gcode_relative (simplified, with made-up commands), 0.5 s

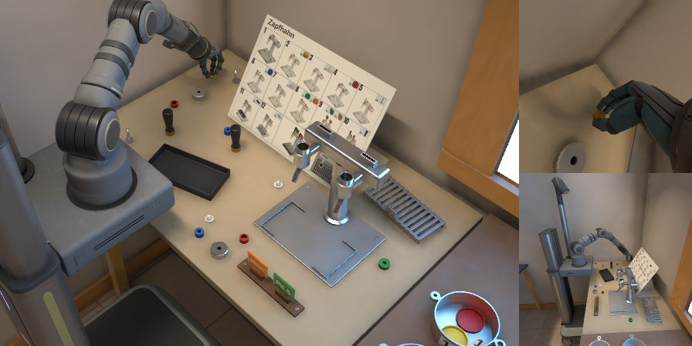R 590 262 45, 0 0 -100, 99 14 0, 16, tips 13 24 104, 20 51 105, 5 54 105. Base. Camera -339 -879 1198, 48 48 -73, 72 -70 1

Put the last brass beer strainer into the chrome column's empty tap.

G91 G1 X-40.2 Y-88.4 Z69.1 A-0.5 B0.2 C-7.1 S0.4
M100 (thumb) 0.0 1.3 0.2
M100 (index) 0.3 -1.2 -0.5
M100 (middle) 0.1 -1.0 0.0
